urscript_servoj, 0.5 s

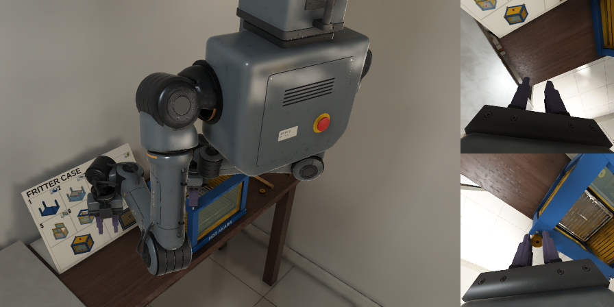R joints 5 2 -61 94 55 -97 125, 306 21 242, 0 0 -100, 87 -50 0, 23. L joints -17 7 -5 112 52 -97 115, 310 310 249, 0 0 -100, -34 -94 0, 32. Torso joints 775. Base. Camera -639 596 1195, 66 -50 -57, -56 -83 7
servoj([0.0938, 0.0427, -1.0560, 1.6352, 0.9658, -1.6993, 2.1831]) # right
rq_move(192) # right
servoj([-0.2942, 0.1305, -0.0836, 1.9536, 0.9027, -1.6967, 2.0119]) # left
rq_move(167) # left
set_torso([0.775])
set_base([0.000, 0.000, 0.0000])

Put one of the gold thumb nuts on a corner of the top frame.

servoj([0.0376, -0.0066, -0.9847, 1.5667, 0.9435, -1.6065, 2.1329]) # right
rq_move(219) # right
